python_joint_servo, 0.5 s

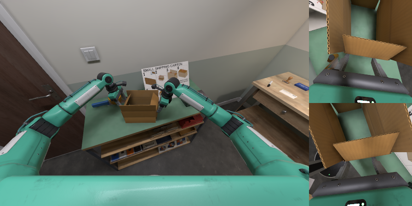R joints 53 23 -58 94 63 -89 -23, 600 -34 131, 5 30 -95, 99 -16 0, 70. L joints 54 39 -53 87 77 -90 -61, 639 228 133, -4 -31 -95, -99 15 0, 70. Torso joints 752. Base. Head 0 48. Camera 135 1 691, 67 0 -75, 0 -100 0
right.servo_j([0.919, 0.397, -1.006, 1.649, 1.096, -1.557, -0.405])
right.gripper.move(0.070)
left.servo_j([0.937, 0.687, -0.919, 1.512, 1.351, -1.579, -1.071])
left.gripper.move(0.070)
torso.move(0.752)
base.move(0.000, 0.000, 0.000)
head.move(0.000, 0.838)

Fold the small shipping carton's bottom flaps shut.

right.servo_j([0.952, 0.367, -1.019, 1.558, 1.147, -1.556, -0.578])
left.servo_j([0.879, 0.784, -0.901, 1.620, 1.356, -1.523, -0.914])
